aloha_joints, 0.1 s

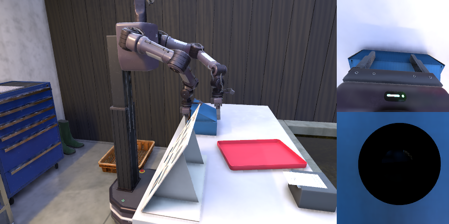R joints 71 14 -117 93 -57 -21 -15, 350 -14 821, 2 4 -100, 4 -100 -4, 28. L joints 75 7 -103 60 -66 -10 -35, 545 26 881, 9 0 -100, 4 -100 0, 100. Torso joints 849. Base. Camera 574 -1330 1342, -25 92 -31, 97 25 -2
[1.305, 0.124, -1.802, 1.047, -1.156, -0.177, -0.603, 0.91, 1.234, 0.236, -2.035, 1.621, -0.993, -0.369, -0.256, 0.25, 0.849, 0.000, 0.000, 0.000]

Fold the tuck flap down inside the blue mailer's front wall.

[1.324, 0.126, -1.794, 1.049, -1.178, -0.162, -0.612, 0.55, 1.233, 0.228, -2.028, 1.593, -1.007, -0.332, -0.265, 0.26, 0.849, 0.000, 0.000, 0.000]
